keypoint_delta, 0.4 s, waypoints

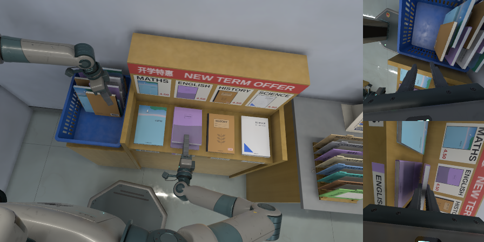R 115 1058 292, 8 25 97, 2 -97 24, 12. L -246 947 439, 15 98 -16, -28 20 94, 41. Base. Camera 1248, 8 94 34, 100 -9 0

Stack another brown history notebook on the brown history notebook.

R500500500500487504500509498 L485544533488493545444518538 B500500500
